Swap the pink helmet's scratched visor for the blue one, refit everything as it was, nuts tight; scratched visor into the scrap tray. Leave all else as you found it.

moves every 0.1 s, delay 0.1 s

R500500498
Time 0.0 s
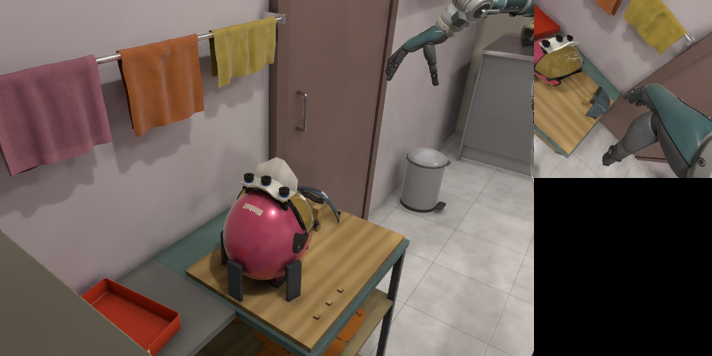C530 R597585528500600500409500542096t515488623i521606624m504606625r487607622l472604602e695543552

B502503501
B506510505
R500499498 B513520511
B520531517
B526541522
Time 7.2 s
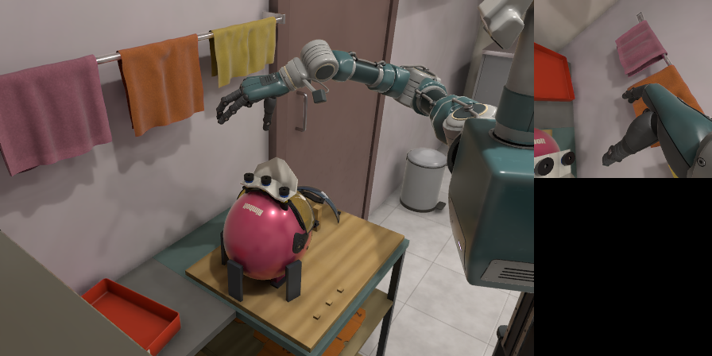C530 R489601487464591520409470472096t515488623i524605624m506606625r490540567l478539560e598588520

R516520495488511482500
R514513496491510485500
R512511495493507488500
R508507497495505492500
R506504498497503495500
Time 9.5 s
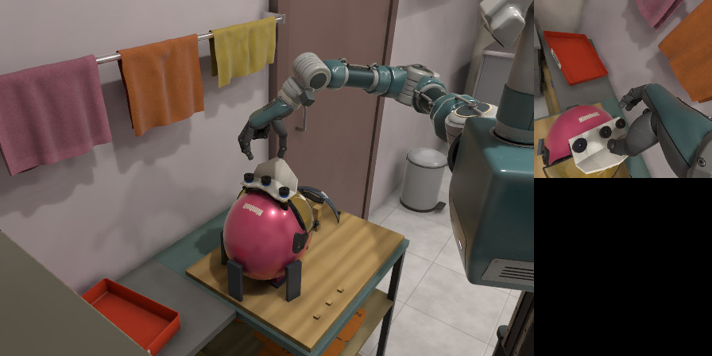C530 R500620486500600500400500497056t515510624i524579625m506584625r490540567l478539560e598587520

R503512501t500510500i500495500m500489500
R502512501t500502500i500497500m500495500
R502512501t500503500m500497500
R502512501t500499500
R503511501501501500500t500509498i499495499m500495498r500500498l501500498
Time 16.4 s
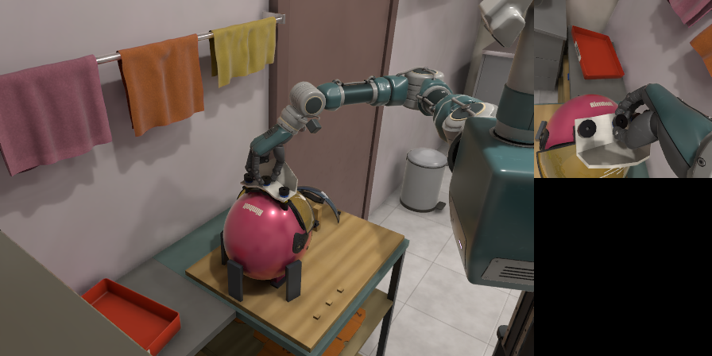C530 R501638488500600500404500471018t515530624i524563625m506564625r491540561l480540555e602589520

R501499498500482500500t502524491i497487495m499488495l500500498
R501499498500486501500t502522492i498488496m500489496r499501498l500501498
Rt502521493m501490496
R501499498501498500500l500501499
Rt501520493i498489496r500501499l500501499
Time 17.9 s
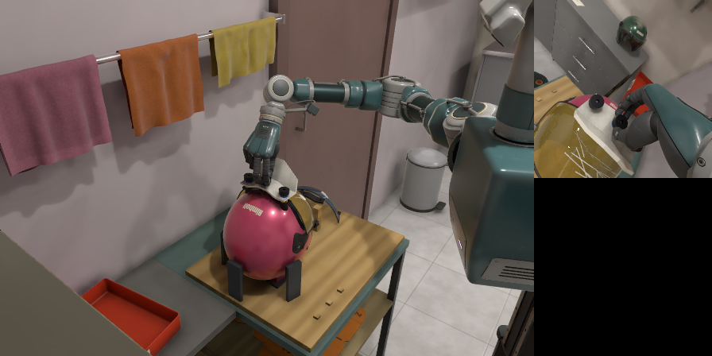C530 R501638488500600500470500405019t515529624i524562625m506564625r490543556l478542551e585595518

R502500498501442500500t502521493i498490497
R502500498502442500500e454496482
R502500499502445500500e462482485
R502500498502451499500t502521493m500492497e468468487
R502500499502457499500e476461490
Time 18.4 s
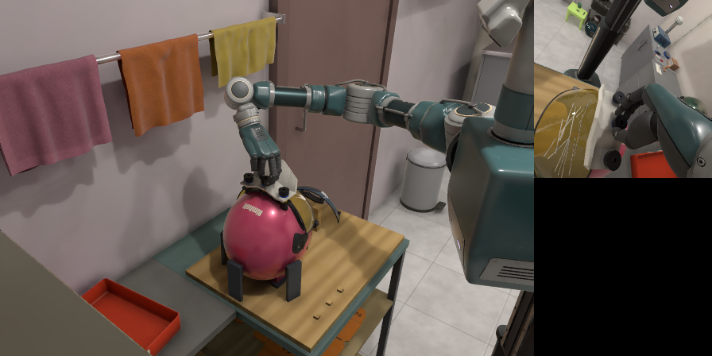C530 R501638488499600499565500424019t515529624i524562625m506563625r490543556l478542551e562594510

R502500500501468500500
R503500500501484500500
Re496492497
R502500499
hold
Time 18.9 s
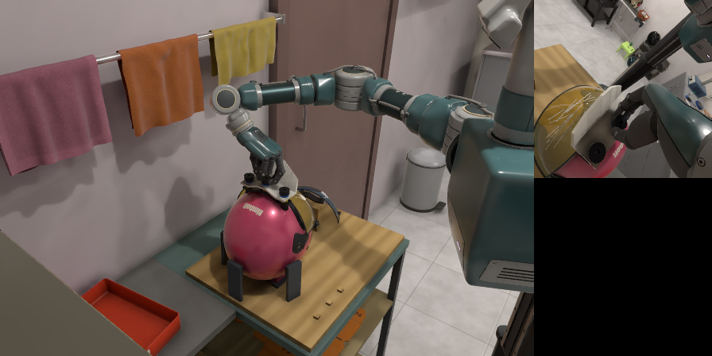C530 R501637488500600499592500460019t516529624i524562625m506563625r490543556l478542551e555584507

Rt500520493m500493497
Rt500510498i499495499m500496499e498497499
R502498498501502500500t500501500i500499500m500499500
Rt500499500i500501500m500501500e499493499
R502499499500503500500t500499500i500502500m500502500
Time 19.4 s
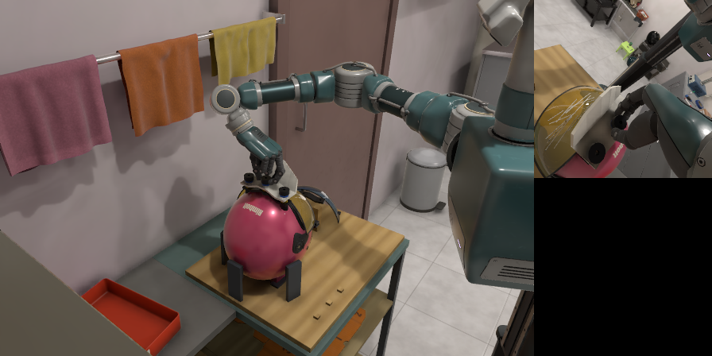C530 R501637488501600500591499458022t516526625i525563626m506563625r490543556l478542551e555582507

Rt500499500i500503500m500503500
Rt500499500i500503500m500503500
Rt500497499i500506500m500505500r500500503l500499503
Rt499497499i499505500r500499504
Rt499499499r500498507l501498506
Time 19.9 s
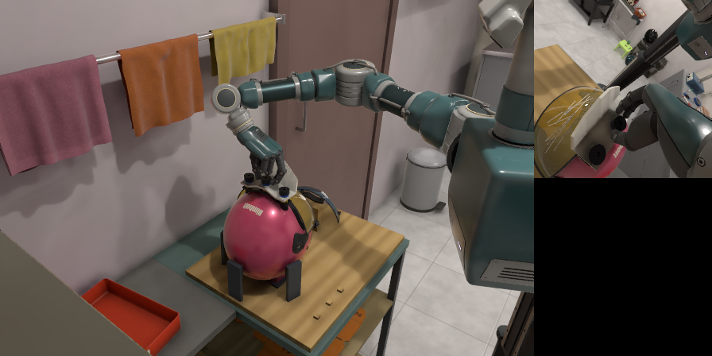C530 R502637488501600500590499457030t516523625i525569626m506568625r490542558l478541552e556581507

R501499499501501501500t499500500m500501500l500499503
R500499499501516501500r500501503e504498503
R499499499500538500500r500500502l500500502
R500499500499552500500r500500502
R500499500499556500500r500499502e534503517
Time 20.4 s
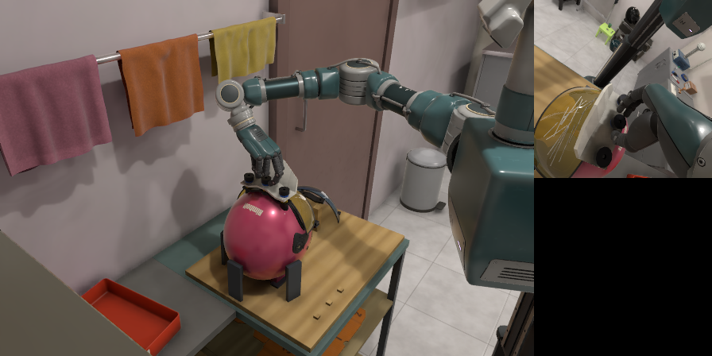C530 R501637488500600500571500429033t515522624i524571626m506570625r490541564l478540557e558580509

R501499498499557500500l501500502
R501499497500557501500
R502499497500557501500
R502499498500557501500e552501512
R502499498499556501500l500499500
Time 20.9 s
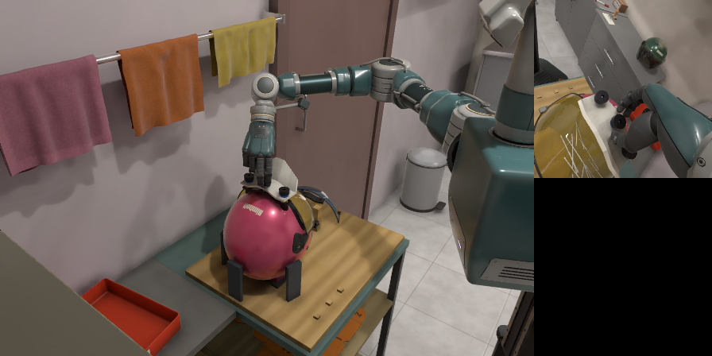C530 R501637488501600501479501402033t515523624i524571626m506570625r490540566l479540559e580582517

R501499497499554501500
R501499497499550501500
R501499497499546501500
R501499498500543501500
R501499498500542500500
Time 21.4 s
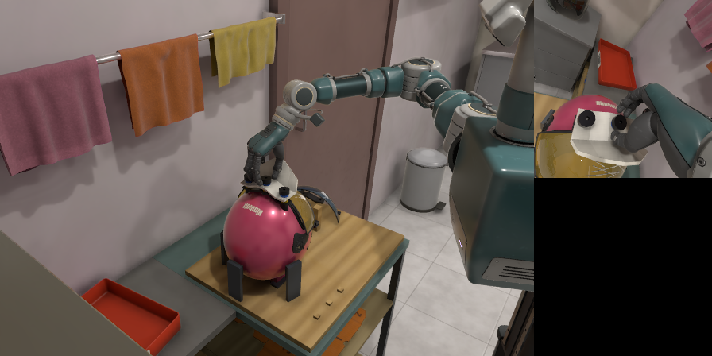C530 R501637488501600500411501455033t515523624i524571626m506570625r490540566l479539559e599583520

R501499498500542500500
R501500498500543500500
R501500498500546500500e486496499
R500499499500548501500
R499499500500552501500e464493497
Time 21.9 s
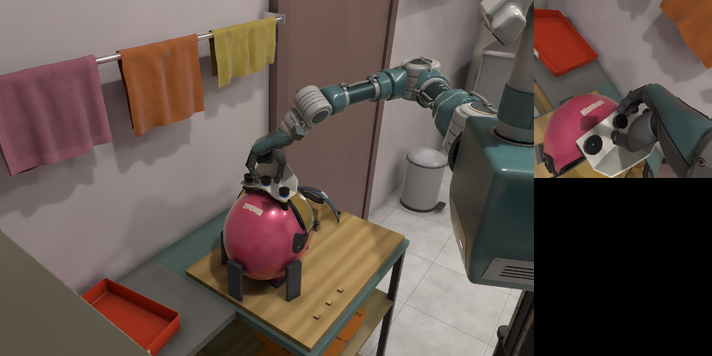C530 R502637488501600500405501530033t515523624i524571626m506570625r490540566l479539559e599582520

R500500500500555500500
R500499499500557499500
R500499499500556499500e447493487
R501499499501539499500
R502499499501518499500
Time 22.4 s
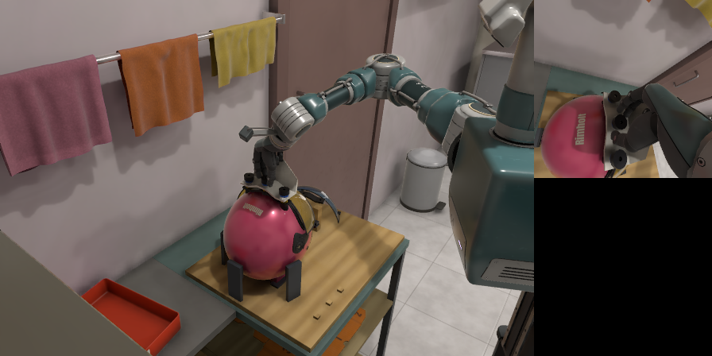C530 R501637488499600500468500595033t515523624i524571626m506570625r490540566l479539559e576579516

hold
hold
R500500498t500502500i500497499m500499500
R499501497500499500500t500505500i500494499m500495500
R499501497
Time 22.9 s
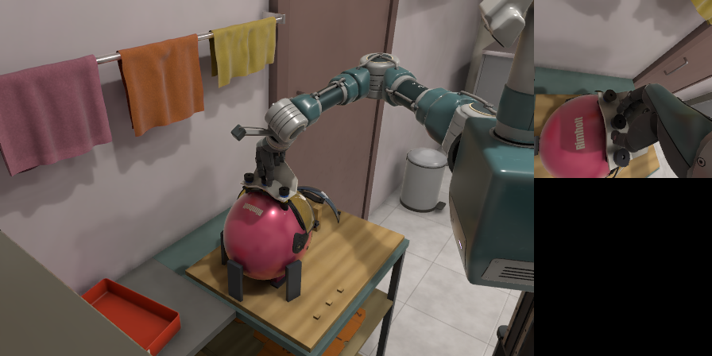C530 R501637488500600500475500597031t515524624i524569625m506569625r490540566l479539559e571579515

R501500498500498500500t500504500i500497500m500496500
R501500498500498500500t500503499i500499500m500499499
R501500498500494500500t501513496i499495498m500495497r500500498l500501498
R501500498500477500500t501516495i499493498m500493497r500500497l501500497
R502499499500457500500t501517495i499492498m500492497r500500497l501501497
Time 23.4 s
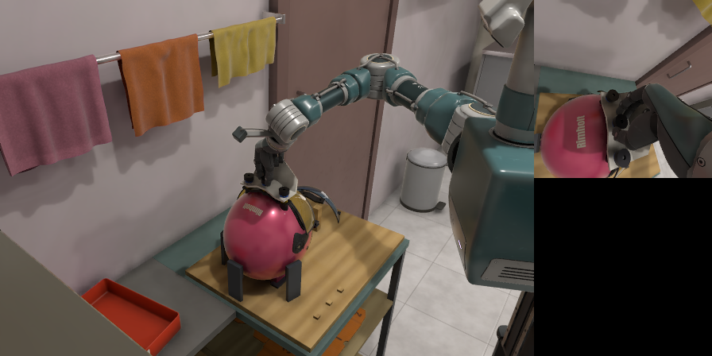C530 R501638487500600500468500595021t515530623i524565625m506566624r490540565l479539558e572579515

R503499500500446500500t502521493i499490497m500490497r500500497l501501497
R502499500500444501500t502524491i498488496m499489496r500500497
R501499499500446501500t502525490i498487496m499488495r500500497l500500498
R501499499500450501500t502526490i498485496m500486495r500500497l500500498
R501499499500453501500t501523491i498486496m500487495l500500498
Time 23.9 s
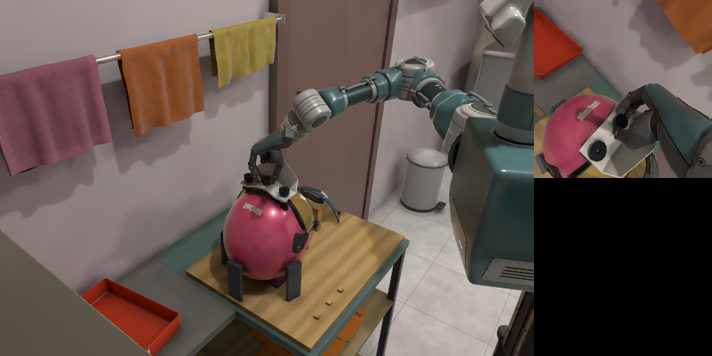C530 R501638488501600500405501532019t516531623i524565625m505565624r490540560l479540554e595582520

R500499499500456501500t501521493i498488496m500489496r500501497l500501498
R501499499500458501500t500515496i498492498m500492498
R501499499500458500500t500512497i498494498m500494498l500501499e497497500
R500499500500458500500t500510498i499495499m500496499r499501499l500501499
R500500499501457500500t499506498i499497499m500497499
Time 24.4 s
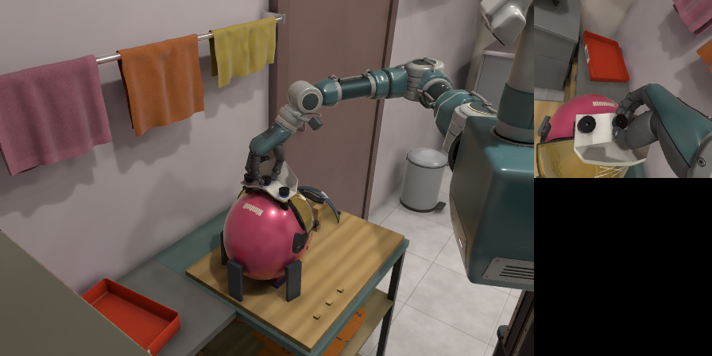C530 R501638488501600500410501457020t516530624i524564625m506564625r490541557l478541552e601583520

R501500499501453501500t499505498m501498499r499502499
R500500499500449500500t499504498i499498499r500501500
R500500500500446500500t499506499i499496499r500500501l500499501
R500499499501444500500t499512497i499494498m500495498
R500499499501443500500t500519494i499490497m499491497
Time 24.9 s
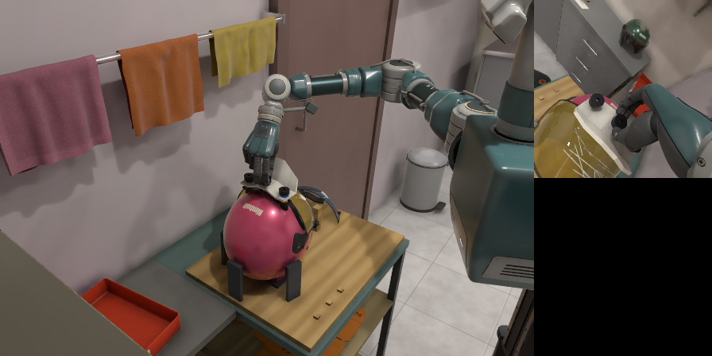C530 R501638488500600500474500403021t516529624i524565625m506565625r490542557l478541551e587583519

R500499499501442499500t500520494i499488497l501500500
R500499499501442499500t500518494m500491497r500501499
R500499499502442500500t500516495i498489497l500501499
R500499499502443500500t499513496i498492497m500493497
R500499500502446499500t499510497i498493498m500494498
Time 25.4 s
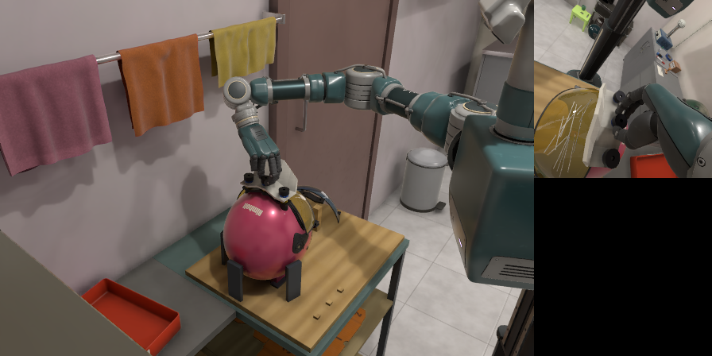C530 R501637488499600499568500426019t516531624i525565625m506565625r490543556l478542551e563585511

R500499500502465499500t499508498i498494499m500495499
R501499500502485499500m500495498
Rt500507498i499493498
R501500500501500500500t500506498i499495498m500496498
Rt500505499m500497499
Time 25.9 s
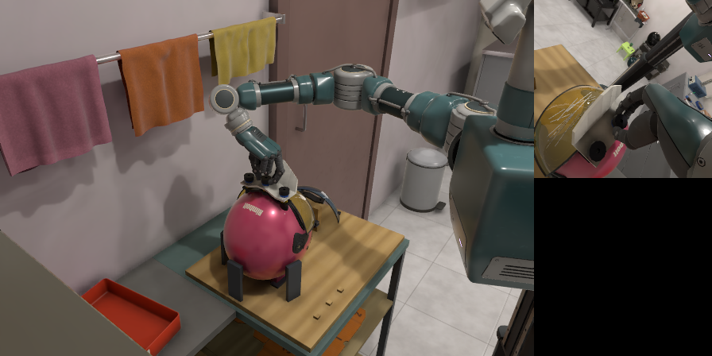C530 R501637488501600499592499460020t515530624i524565625m506565625r490543556l478542551e555583506

R500499499t500504499i499496499
Rt500501500i500498500m500499500
R501498500501502500500t500499500i500500501m500501500
R501498500501503500500i500501500m500501500
R501498499501506500500t500498500i500501500m500501500
R501499499501524500500t500497500i500502499m500502499
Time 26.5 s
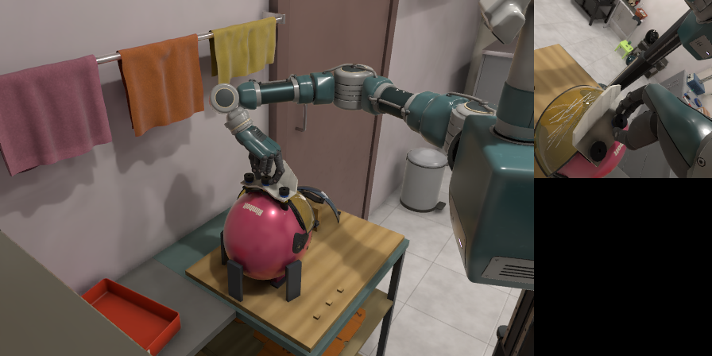C530 R501637489500600500590499457024t515529624i524567626m506567626r490543556l478542551e555583507

R502499498500544500500t500496500i500503499m500503499
R502499499500554500500m500502500
R503499499500556501500i500502500r500499502l500499501
R502499498500557501500t500499500l501498503
R502499497499557501500r500498506l501498506
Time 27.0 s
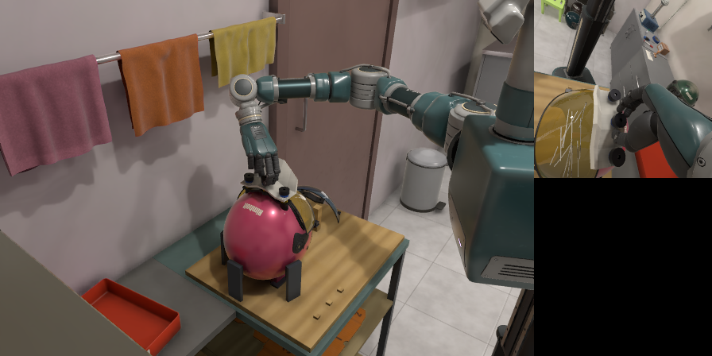C530 R501637489500600501532501405031t515525624i524570625m506570625r490542557l478541552e567585513

R502499497499557501500t500499500i499500500r500499504l500500504
R502499497499557500500m500501500l500500502
R502499497499555500500r500500502l500500502
R501499497500553501500
R501500497500549501500r500500502
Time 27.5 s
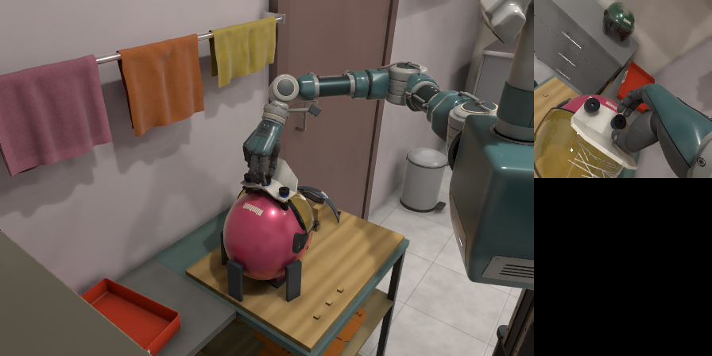C530 R501637488501600500438501421032t515524624i523571625m506571625r490541563l478540557e591585519

R501500497500545501500r500500502l501500501
R501500498499542501500r500500502
R501500498499542500500
R501500497500542500500r500499501l500499501
R501499498500543500500
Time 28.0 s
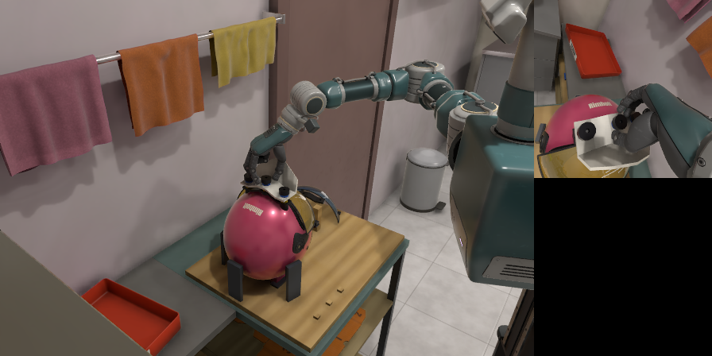C530 R501637488501600500401501488032t515524624i523571625m506571625r490541565l479540559e602584520

R500498498500546500500
R500499498500550500500
R499499498500553500500
R499499499500556500500
R500499499500557500500e444485489
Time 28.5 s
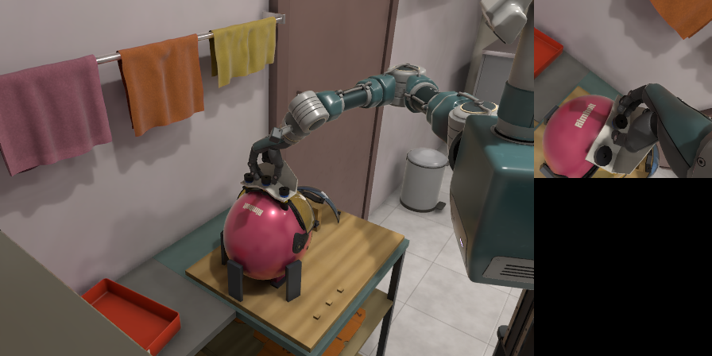C530 R501637487500600499426500567032t515524624i523571625m506571625r490540566l478539559e590586519

R500500498501552499500
R501497500502533499500
hold
hold
R502500499500500500500
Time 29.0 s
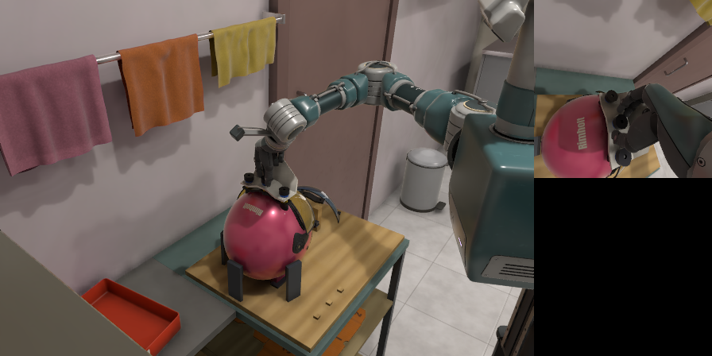C530 R501637487500600500475500597032t515524624i523571625m506571625r490540566l478539559e571583515

hold
hold
hold
Ri500501500
R501500499t500504500i500496500m500495500
R501501499500499500500
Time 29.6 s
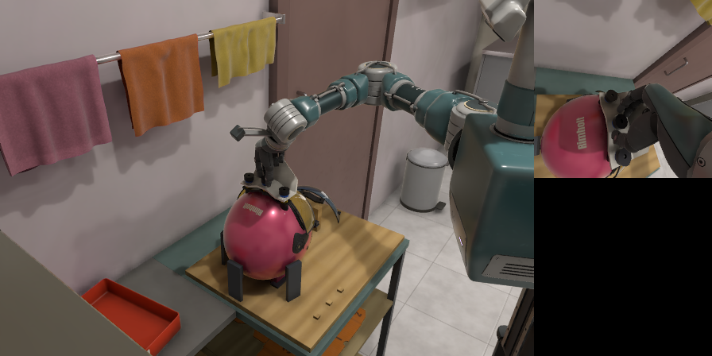C530 R501637487500600500475500597032t515524624i523571625m506571625r490540566l478539559e571583515

Rm500495500
R501500499500498500500t500503500i500496500m501500500
Rt501508498i500497499m500496498r500500499l501500499
R501499498500495500500t502519494i499492497m500491496r500500497l501500497
R501499498500477500500t502517495i499493498
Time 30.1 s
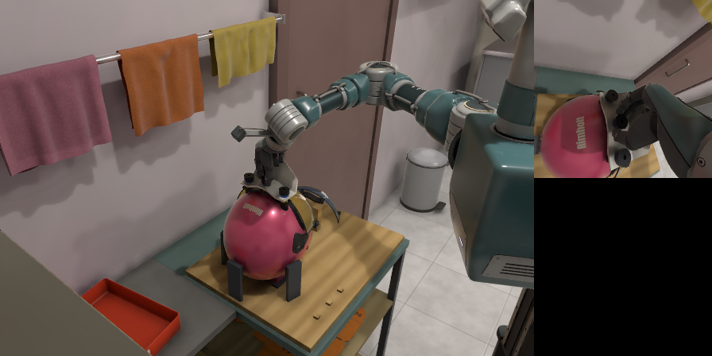C530 R501637488500600500473500596023t515528624i524566625m506566625r490540566l478539559e572583515

R501499499500456500500t502519494i499492498m500490497r500500497l501500497
R502499500500445500500t502522492i499490497m500490496r500500497l501501497
R502499500500444501500t502524491i498489497m499489496r500500497
R501499499500446501500t502525490m499488495r500500497l500500498
R501499498500448501500t502527490i498486496m499486495r500501497l500500498
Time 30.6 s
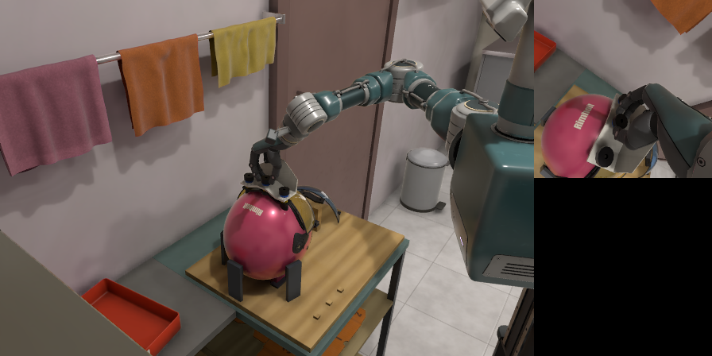C530 R501638488501600500417501556019t515531623i524565625m506565624r490540561l479540554e591583519

R501499499500452501500t502524491i499486496m500487495
R501499499500456501500t501522493i499488497m500488496r500501498l500501498
R501499499500458501500t501517495i498492498m501491497
R500499499500458501500t500514496i498494498m501493498r499501499l500501499
R500499499500457500500t500511497i499495498m500494498l500501499e488498501
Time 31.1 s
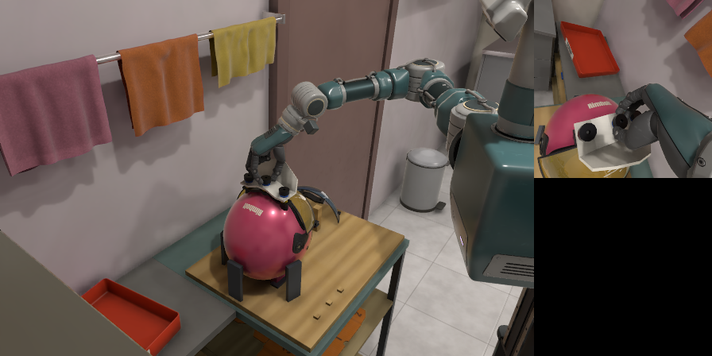C530 R501637488501600500403501477019t515530624i524564625m506564625r490541557l479540552e602583520

R500499499501456500500t499507498i500497499m500496499r500501499
R500500499501451500500r500502499
R500500499500447500500
R500499499500444500500t499510497i499495499e454502494
R500499499500443500500t500512497m500495498
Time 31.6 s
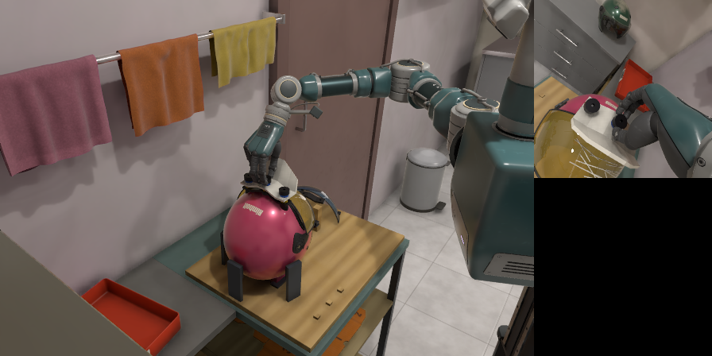C530 R501637488501600500450501413021t515529624i524565625m506564625r490543556l478541551e590584519

R500499499501443500500i499494499m500494498
R500500499501443500500t499512497e449499484
R500500499501442500500t499510497
R500499500502442499500t499509497i499494498m500494498
R500500500502443499500t498508498i499495498m500495498e462494481
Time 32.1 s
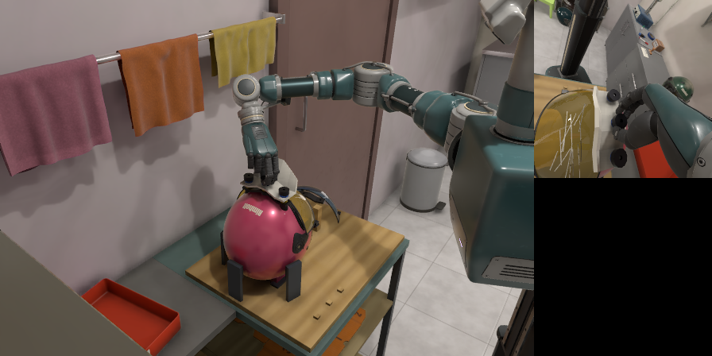C530 R501637488499600499546500411020t516530624i524565625m506565625r490543556l478541551e566584512

R500500500502450499500
R501499500502469500500t499509498i499494499m500494498
Rt500512497i499493498m500492497e493489495
hold
R501499500501500500500t501511497
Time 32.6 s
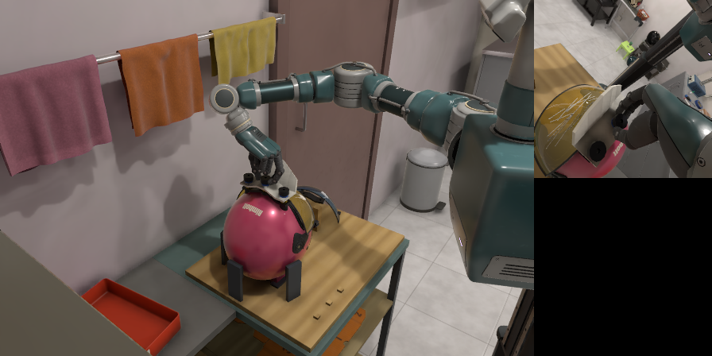C530 R501637488500600499591500460020t514530624i524565625m507565625r490543556l478541551e555581506

Rt501509497m499493497
Rt500506498i499496499m500495498
R500498499501501500500t500502500i500499500m500499500
R501498499501502500500t500499500i500501500m500501500e498495499
R501498499501503500500t500499500i500501500m500501500e498493499
R501498499501509500500t500498500i500502500m500502500e502496501
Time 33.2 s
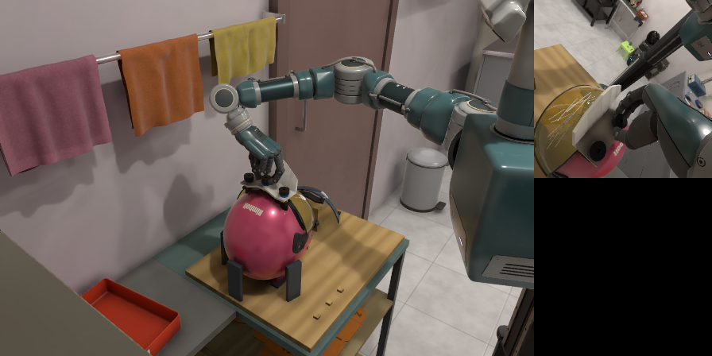C530 R501637488500600500591500459023t514529624i525567625m506567626r490543556l478541551e554578506

R501499499500528500500t500497500i500502500m500502500
R502499499500546500500t500497500i500503500m500503500e525503514
R503500499500555500500
R503499498500557501500t500498500i500501500r500499502l500499502
R502499498499558501500t501498500i499500500r500498506l500498505
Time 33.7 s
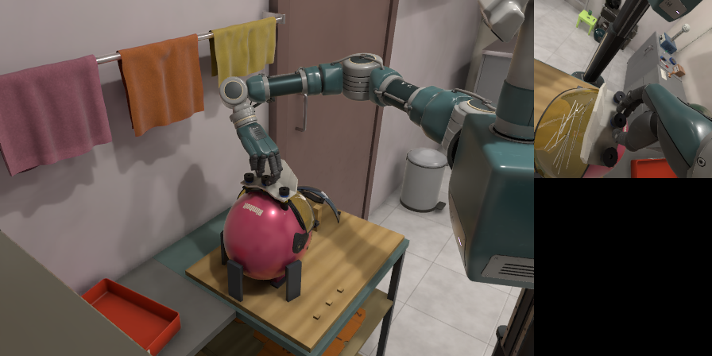C530 R501637488501600501556500417030t514526624i525570625m506570626r490543556l478541551e563578511

R502499498499558501500r500499504
R502499497499557500500
R502499497500556500500t500499500r500498504l501500502
R501499497500555501500
R501499497500552501500l501500502
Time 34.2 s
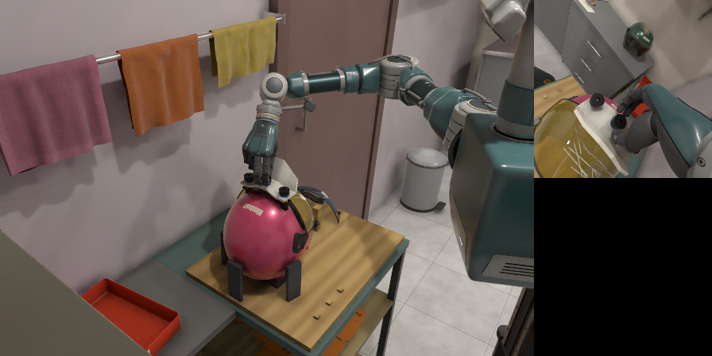C530 R501637488501600501460501408032t515524624i524570625m506571626r490541562l478539556e587581519

R501499497499547501500r500500502l500500502
R501499497499543501500
R501500498500541501500r500501501l500500502
R501500498500541500500
R501499497500541500500e500497499
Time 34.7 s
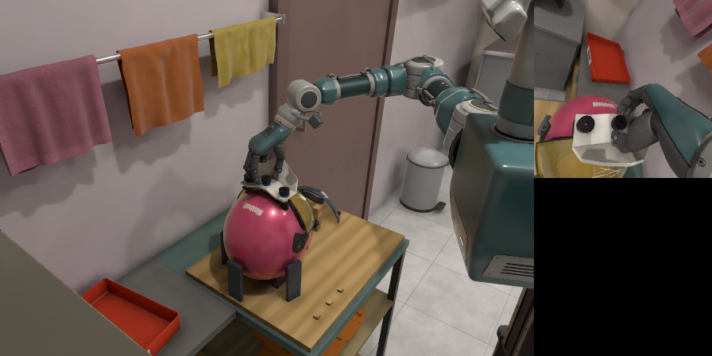C530 R501637488501600500405501467032t515524624i524570625m506571626r490540566l478539559e601581520

R501499498500542500500
R500499498500545500500
R500500498500549500500e471495498
R499499498500553500500
R499498499500556500500e448491491
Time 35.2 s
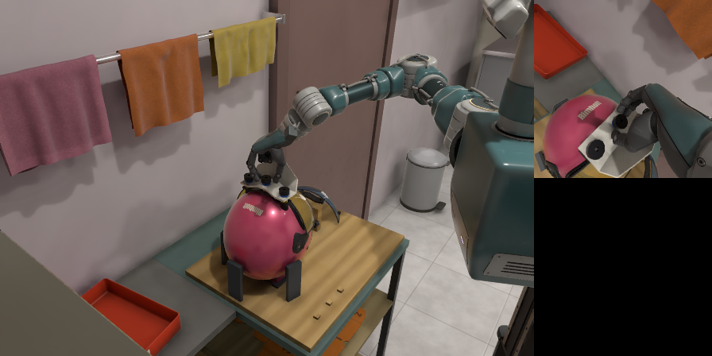C530 R501637487501600500410501543032t515524624i524570625m506571626r490540566l479539560e594580520

R499499499500557500500e444490487
R500499499501552500500
R501499499501533499500e468493489
hold
hold
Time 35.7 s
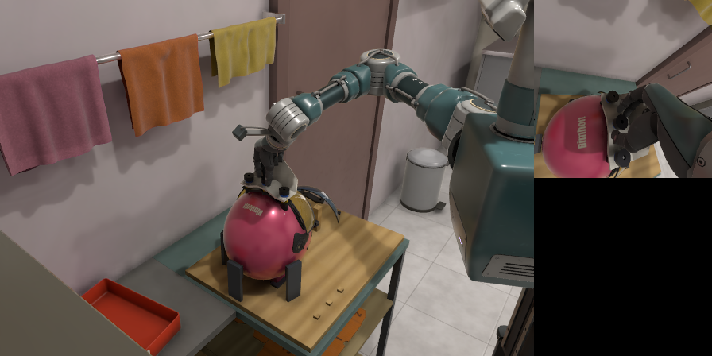C530 R500637487500600500473500596032t515524624i524570625m506571626r490540566l479539560e571576514

hold
R501500498
hold
R500500497
R500500498
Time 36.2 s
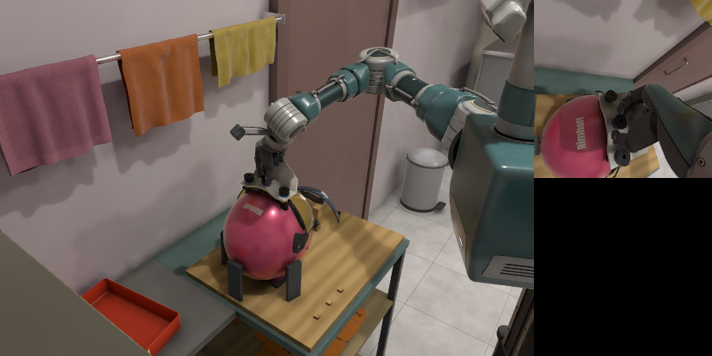C530 R501637488500600500475500597032t515524624i524570625m506571626r490540566l479539560e571575514

hold
hold
R501500498m500498499
R501501498t500504500i500495500m500494499
hold
R501501499500499500500i500495500m500501500
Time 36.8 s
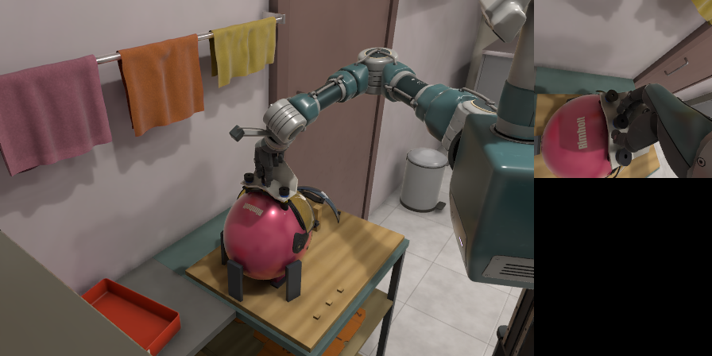C530 R501637487501600500475500597028t515525624i524568625m506568625r490540566l479539560e570575514

R501500499500498500500t500503500m500502500
R501500498500498500500t501507499i499496499m500495499r500500499l500500499
R501499498500495500500t502519494i499490497m499488496r500500497l500500497
R501499498500477500500t502521492i498489496m499488495l501500497
R502499499500457501500t501519493m500490496r500500497
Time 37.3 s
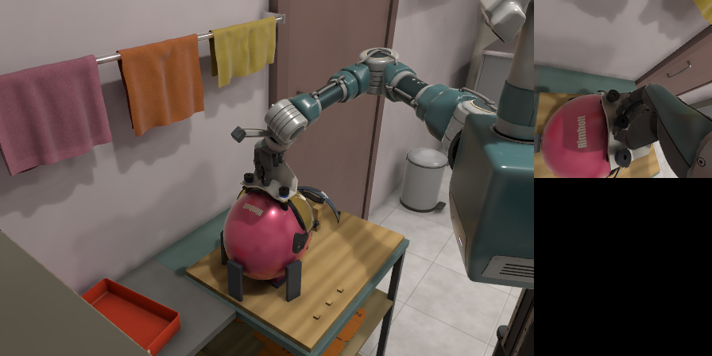C530 R500638487501600500468500595020t516531623i524564625m506566625r490540564l478539558e571576514

R503499500500445501500t501519494i499489497m500489497r500500497l501501498
R503498500500443501500t501522493i499489497m500488497l501501498
R502499499501446501500t502523491i498488496m500487495r500500497l500500498
R501499499501450501500t501520493i498490497m500489496l500500498
R501499500500454500500t500515495i499493498m500491497r500501497l500500498
